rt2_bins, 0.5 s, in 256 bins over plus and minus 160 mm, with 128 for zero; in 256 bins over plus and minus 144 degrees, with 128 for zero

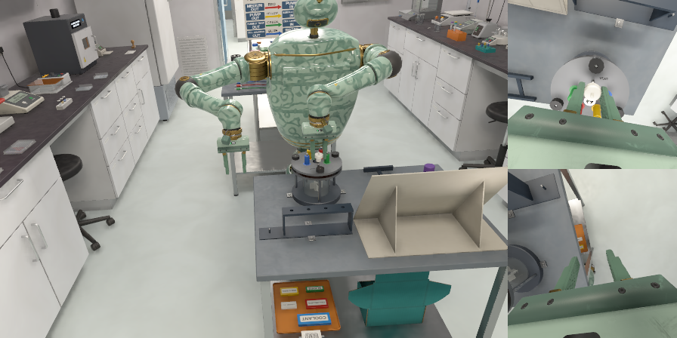R 480 -348 146, 20 0 -98, 0 -100 0, 50. L 497 -53 188, 1 1 -100, -8 -100 -1, 28. Base. Camera 1685 -284 821, -87 0 -49, 4 100 -7

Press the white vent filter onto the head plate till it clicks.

0 128 128 128 128 128 128 139 128 128 123 128 128 128 212 128 128 128
